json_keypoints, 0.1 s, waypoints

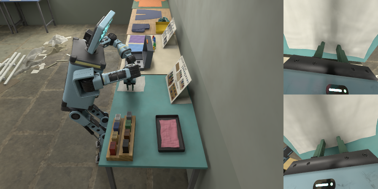R 376 75 814, 0 -3 -100, 94 -34 1, 37. L 427 275 813, 0 0 -100, -95 32 0, 38. Base. Camera 204 -1387 1975, 15 75 -64, 98 -20 -2
{"right": {"points": [376.2, 78.6, 933.6, 348.8, 84.9, 813.5, 402.7, 65.6, 813.8]}, "left": {"points": [427.6, 275.0, 933.4, 399.9, 284.5, 813.4, 454.9, 265.8, 813.3]}, "base": [0.0, 0.0, 0.000]}

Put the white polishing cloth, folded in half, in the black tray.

{"right": {"points": [376.2, 78.6, 929.6, 348.8, 85.0, 809.5, 402.7, 65.6, 809.8]}, "left": {"points": [427.6, 275.0, 929.4, 399.9, 284.5, 809.4, 454.9, 265.8, 809.3]}, "base": [-0.1, 0.4, 0.000]}
